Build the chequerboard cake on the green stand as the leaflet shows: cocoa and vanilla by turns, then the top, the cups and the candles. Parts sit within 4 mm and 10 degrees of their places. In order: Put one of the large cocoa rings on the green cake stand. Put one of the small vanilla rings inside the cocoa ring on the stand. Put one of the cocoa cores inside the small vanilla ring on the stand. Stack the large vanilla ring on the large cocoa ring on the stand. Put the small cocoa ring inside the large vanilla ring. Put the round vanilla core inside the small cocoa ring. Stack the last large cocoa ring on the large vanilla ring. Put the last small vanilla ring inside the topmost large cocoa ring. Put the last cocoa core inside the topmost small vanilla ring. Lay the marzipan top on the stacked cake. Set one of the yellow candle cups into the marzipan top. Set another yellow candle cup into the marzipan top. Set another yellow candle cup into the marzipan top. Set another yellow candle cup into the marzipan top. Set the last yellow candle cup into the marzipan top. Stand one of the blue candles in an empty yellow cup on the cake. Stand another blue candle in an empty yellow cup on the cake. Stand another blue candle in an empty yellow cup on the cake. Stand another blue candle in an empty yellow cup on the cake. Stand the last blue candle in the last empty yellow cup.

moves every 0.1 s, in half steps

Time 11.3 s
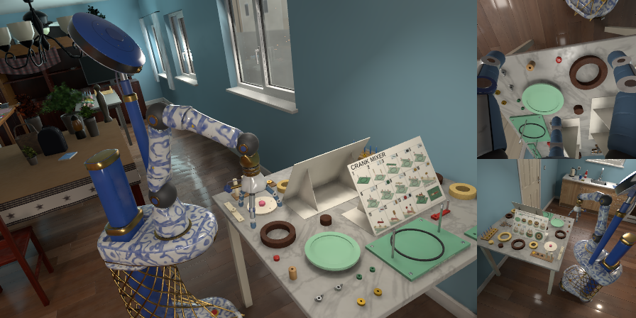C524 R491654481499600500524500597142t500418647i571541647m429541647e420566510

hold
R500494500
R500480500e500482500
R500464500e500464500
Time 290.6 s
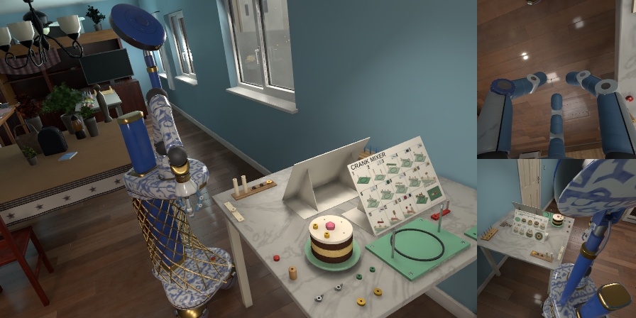C524 R421673524500600500592500460032t500476647i521512647m480512647e397566588

B488542447
B489539450
B490537453
B490534457
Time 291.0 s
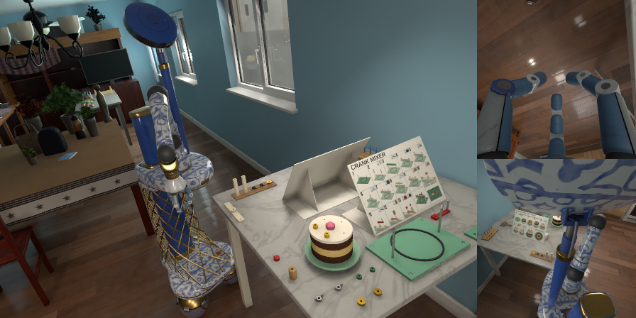C524 R409673534500600500584500446032t500476647i521512647m480512647e395566601

B491531460
B492527464
B492525468
B493522472
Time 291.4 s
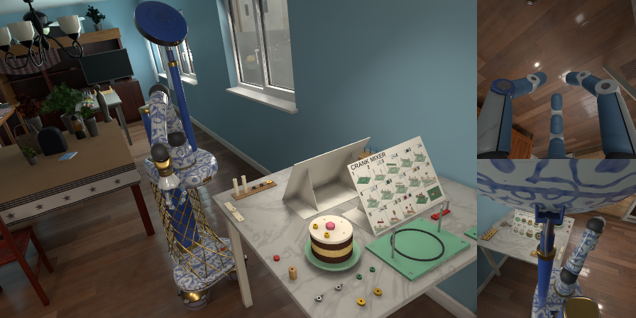C524 R401673542500600500578500437032t500476647i521512647m480512647e395566610

B495518477
B496515481
B496511486
B497507491
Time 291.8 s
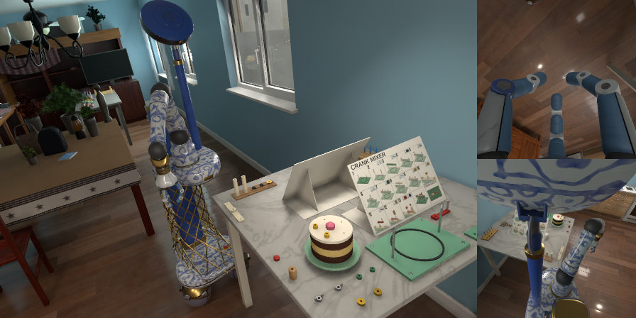C524 R397673547500600500574500433032t500476647i521512647m480512647e395566615

B499504495
hold
hold
hold
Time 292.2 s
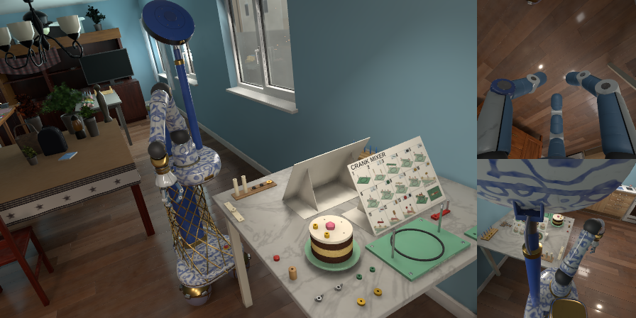C524 R396673548500600500573500432032t500476647i521512647m480512647e396566616

hold
hold
B500502499
B501507498
B501514497
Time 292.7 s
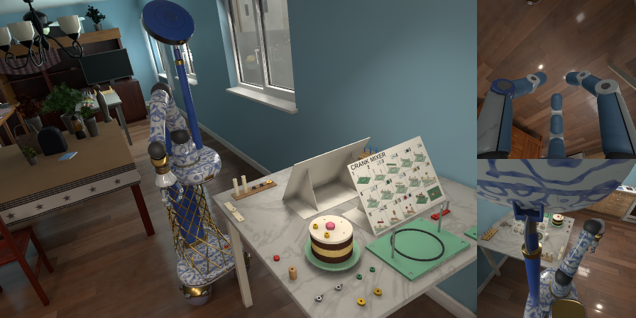C524 R397673548500600500573500432032t500476647i521512647m480512647e396566616

B502521495
B503527493
B503533492
B503539491
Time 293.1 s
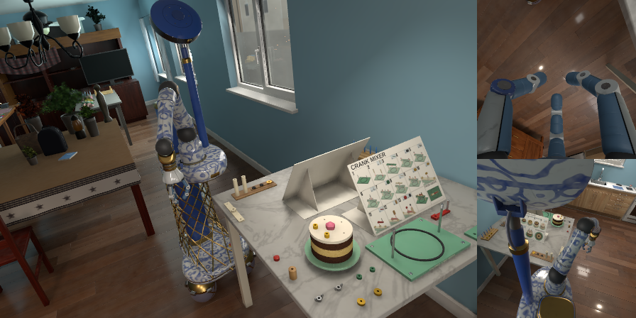C524 R404673554500600500572500430032t500476647i521512647m480512647e405566622

B504545489
B505549488
B505552487
B505556486
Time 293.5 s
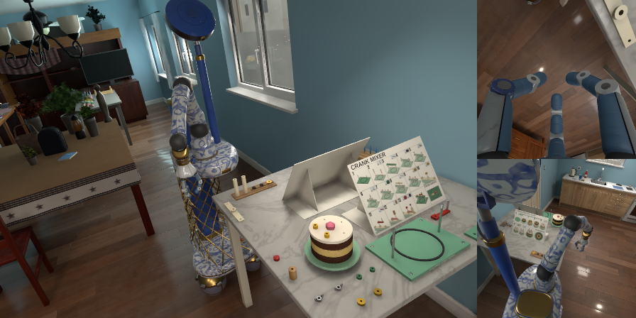C524 R418673564500600500569500428032t500476647i521512647m480512647e421566632

B506559486
B506560486
B506560485
B506561485
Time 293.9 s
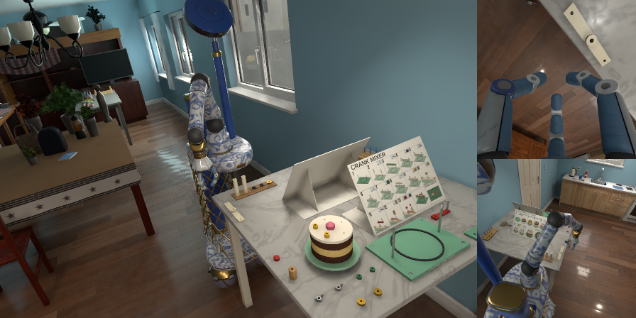C524 R436673576500600500566500425032t500476647i521512647m480512647e442566644

B506558486
B505557486
B505554487
B505551488
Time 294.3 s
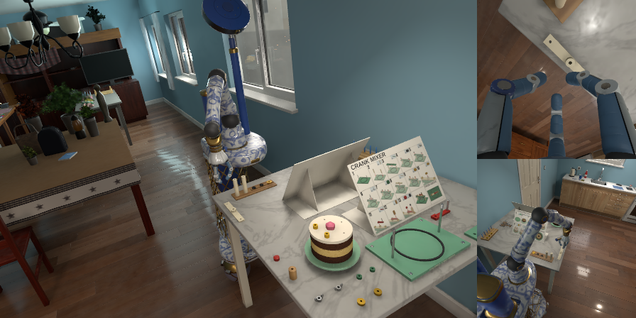C524 R453673587500600500563500422032t500476647i521512647m480512647e462566654

B504546489
B504542490
B504536491
B503530492
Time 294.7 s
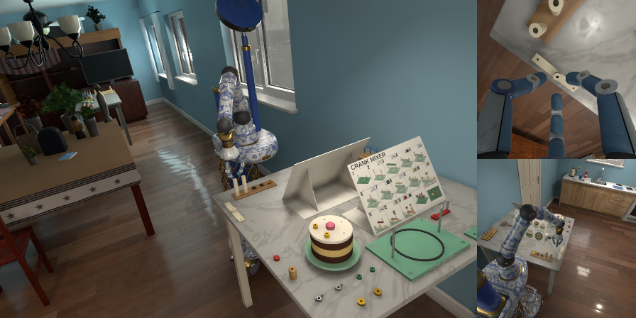C524 R467673594500600500560500420032t500476647i521512647m480512647e478566661

B502523494
B501517496
B501510498
hold
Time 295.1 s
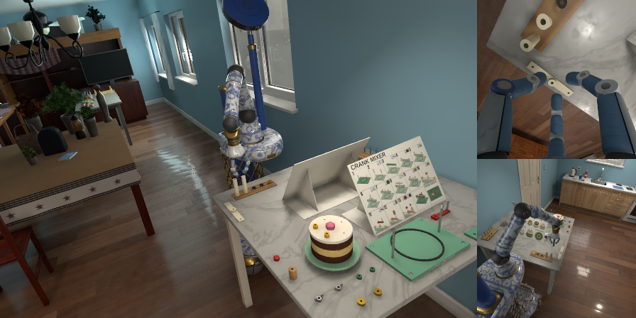C524 R472673597500600500559500419032t500476647i521512647m480512647e484566664

hold
hold
hold
hold
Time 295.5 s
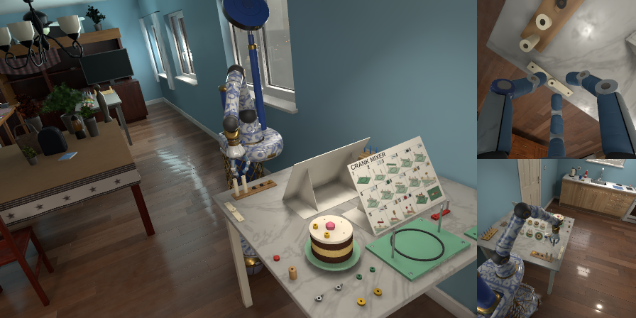C524 R472673597500600500559500419032t500476647i521512647m480512647e484566664

hold
R521502511500502500500
R545506524500504500500
R568508534500506500500
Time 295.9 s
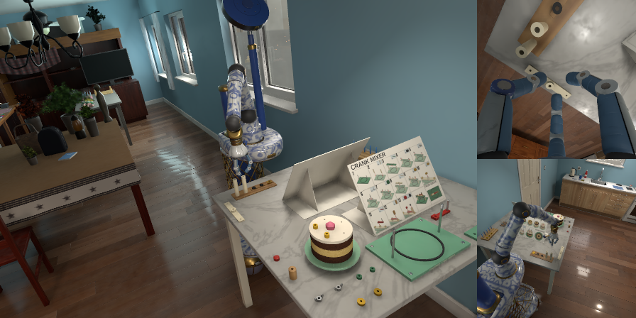C524 R477674599500600500558500419032t500476647i520512647m480512647e486565665

R584510542500508500500
R595510547500508500500
R599512549500508498500
R599512551502508498500
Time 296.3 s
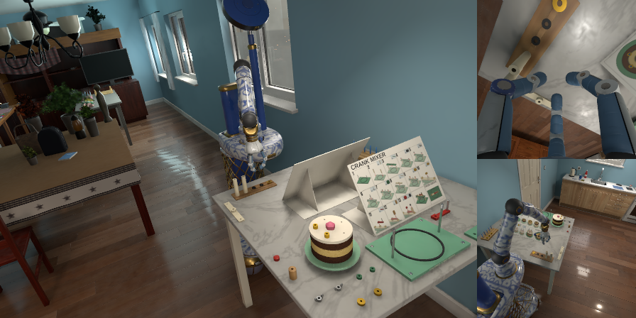C524 R496676609499600499553500415032t500476647i520512647m480512647e493561672

R599512551502510500500
R601512551502510500500
R601512551500508498500
R599512549500508498500
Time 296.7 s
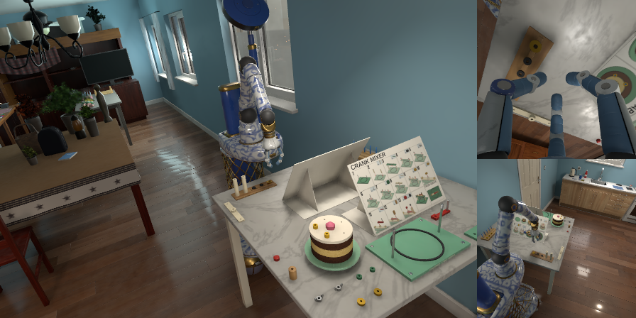C524 R518679621499600499547500412032t500476647i521512647m480512647e501559677

R597512551502508498500
R601514551502510498500
R599514551502510498500
R599512551500508498500
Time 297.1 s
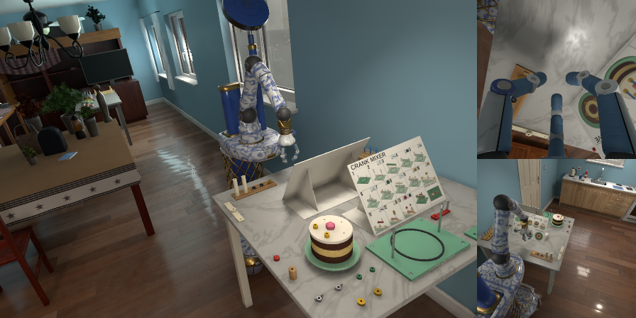C524 R539682632499600500540500409032t500476647i521512647m480512647e509560679

R601512551500508498500
R599512551500508500500
R599512549502508500500
R599512551502510498500
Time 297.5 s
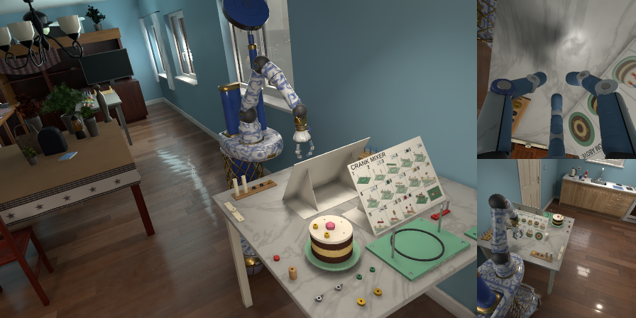C524 R561685644499600500535501406032t500476647i521512647m480512647e520562681

R599512551500510498500
R599512551500508498500
R599514551500508498500
R599514551500508498500
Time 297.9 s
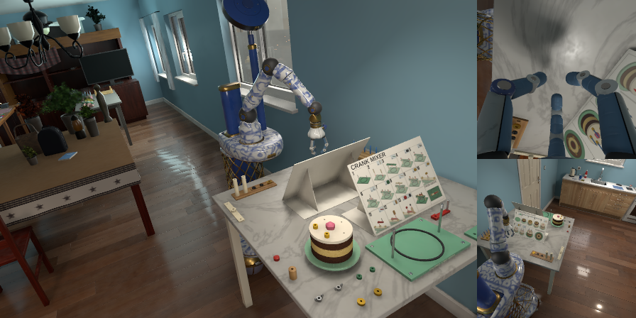C524 R582687655499600500528500404032t500476647i521512647m480512647e532568684

R599512551500508498500
R597512549500510498500
R597512551500510498500
R599512551500508498500
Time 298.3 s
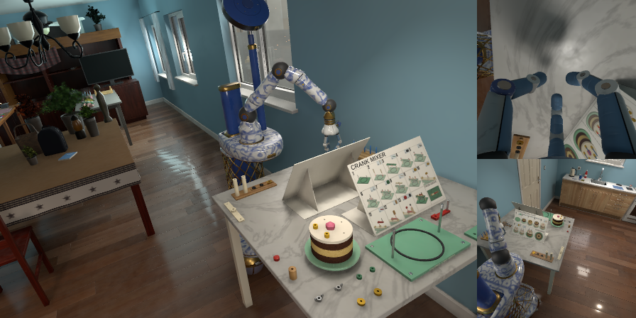C524 R604690667499600500521500402032t500476647i520512647m480512647e545576688

R599512549500508498500
R599516549500508498500
R597518549500508498500
R593520547500508498500
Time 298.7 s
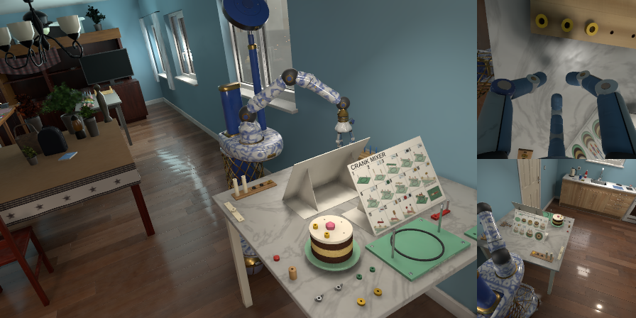C524 R625694678499600500515500401032t500476647i521512647m480512647e558588694

R580524542500508498500
R558526529500506498500
R537526518500504496500
R518516507
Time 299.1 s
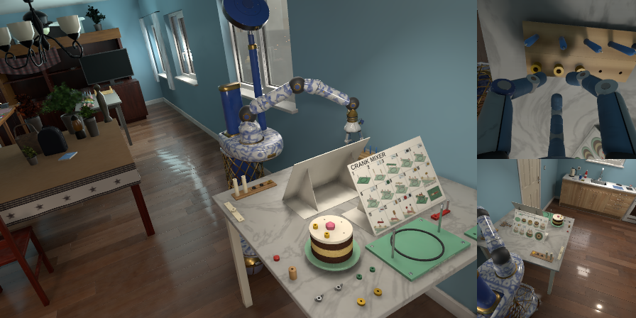C524 R638699686499600500510500400032t500476647i520512647m480512647e566601697

hold
hold
hold
hold
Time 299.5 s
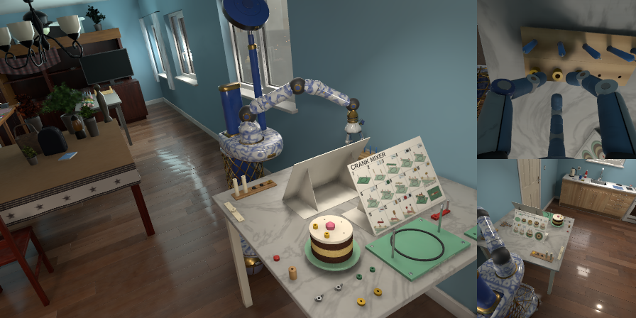C524 R639700686500600500510500400032t500476647i520512647m480512647e567602698

R500512496
R500526496
R498534498
R500534500
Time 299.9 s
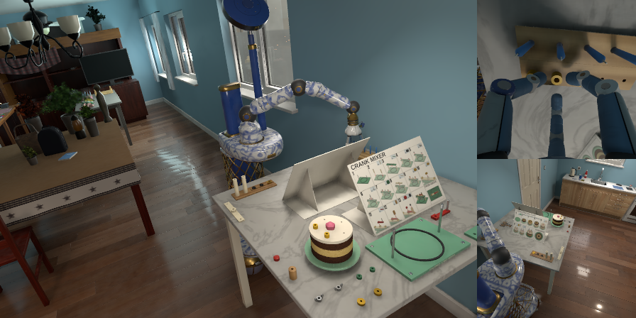C524 R639705685500600500510500400032t500476647i521512647m480512647e568604697

R500526500
R500512500
hold
R498500500
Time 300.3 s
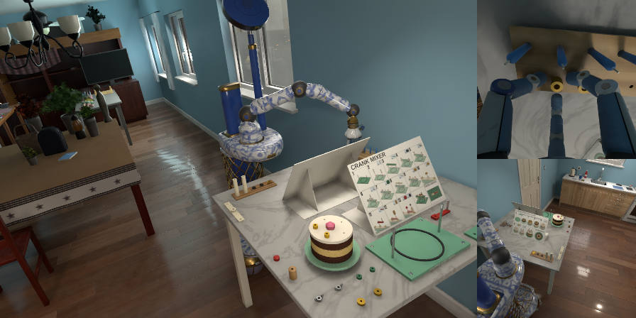C524 R639708685500600500510500400032t500476647i521512647m480512647e568607697

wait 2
Rt500503500i497498500m503498500
Rt500509500i492496500m507495500
Rt500506499i496498499m504497499
Rt500505498i494496497m506496497
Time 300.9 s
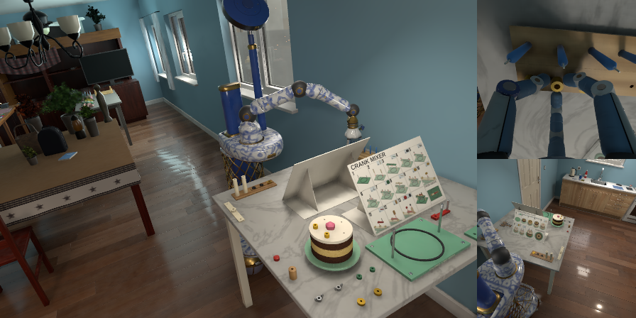C524 R639708685500600500510500400020t500482647i516509647m484509647e568606697

Rt500502500i498499500m502499500
Rt500503501i497498501m503499501
Rt500503501m502499501
hold
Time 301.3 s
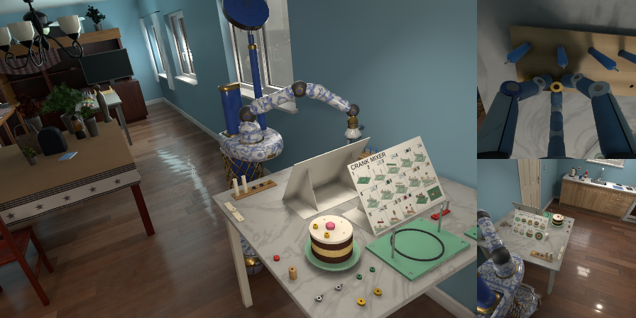C524 R639708685500600500510500400015t500485647i513508647m486508647e568606697

Rt500503498i496498497m504498497
Rt500506496i492495494m508495495
R500498498t500508495i489494493m510494494
R498482498
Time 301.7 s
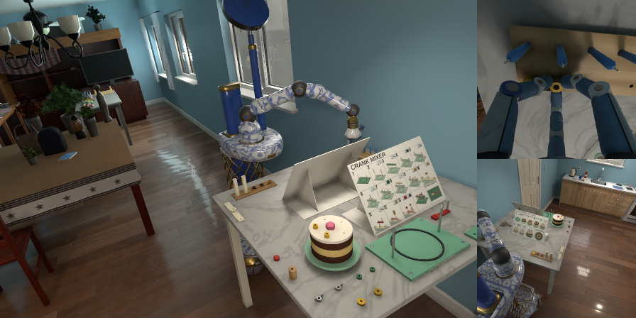C524 R639708685500600500510500400013t500486646i512507645m488507646e568606697

R490466495i491495495
R465462480t500507497i491494495
R440466463
R421470452
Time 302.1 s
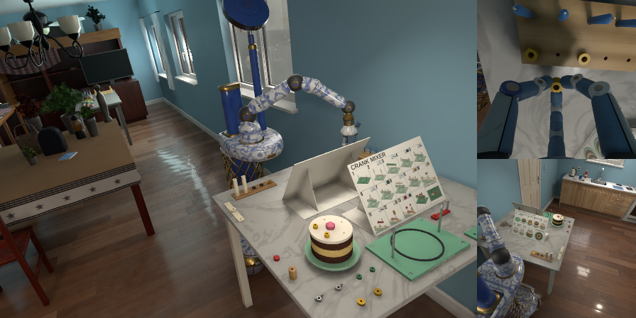C524 R630700679501600500510500400013t500486646i512507645m488507646e563596695

R411474447
R407476445
R405478443
R405480443
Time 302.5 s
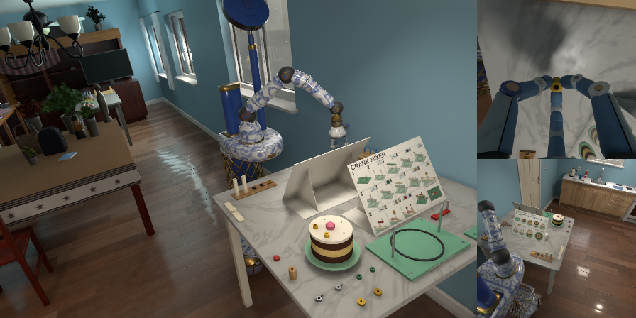C524 R610695667501600500510500400013t500486646i512507645m488507646e552582689

R405482443
R405482441
R407480443
R407480443
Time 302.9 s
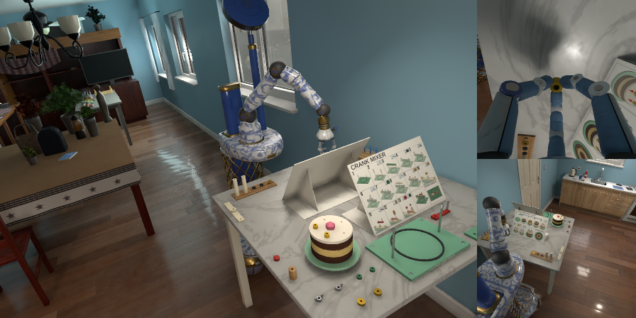C524 R590691654501600500510500401013t500486646i512507645m488507646e540573684

R405480443
R405482443
R405482443
R407480443
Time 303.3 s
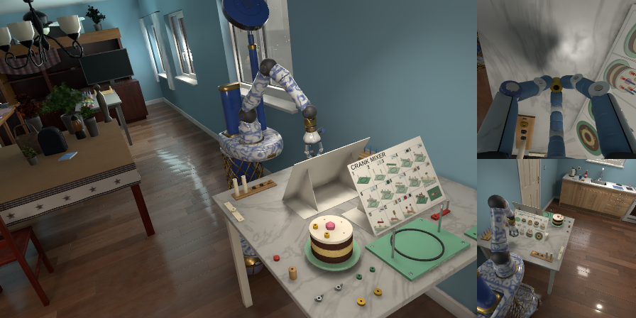C524 R569687642501600500510500401013t500486646i512507645m488507646e527567680

R407480443
R407482445
R407482445
R405482443
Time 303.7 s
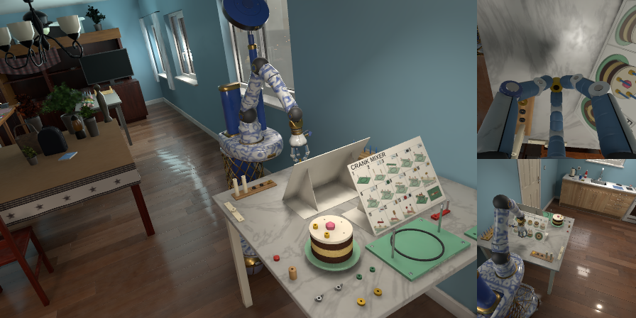C524 R549683629501600501510500401013t500486646i512507645m488507646e517563676

R405480443
R407480443
R407480443
R407482445
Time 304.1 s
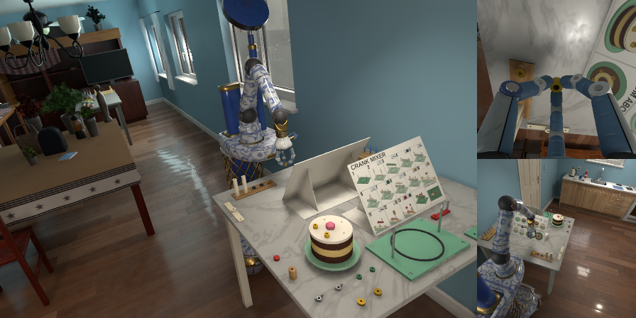C524 R529679616501600501510501401013t500486646i512507645m488507646e508562673

R405482445i492494496
R405482443498500502500
R407482445
R413482449
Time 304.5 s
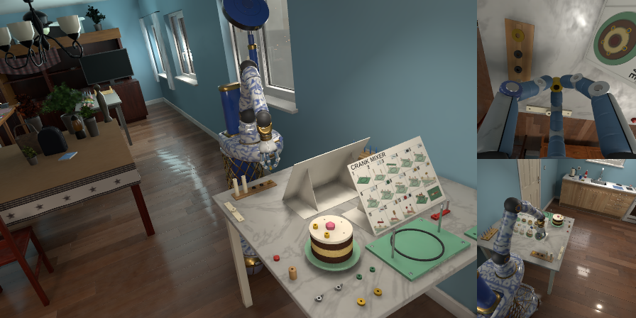C524 R509675604501600500510500401013t500486646i513507646m488507645e500563669

R417484452
R436488461
R457492474
R479494487
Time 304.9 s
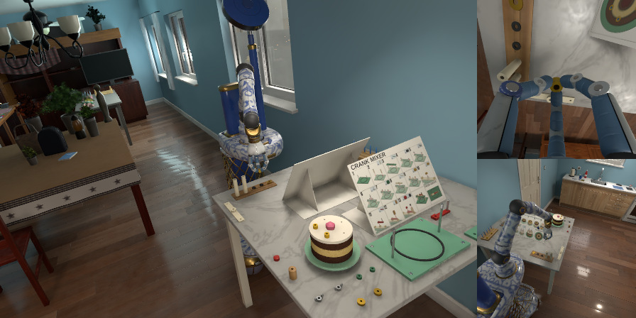C524 R496673596501600500510500400013t500486646i513507646m488507645e496565664

hold
R500500500
hold
hold
B500498501
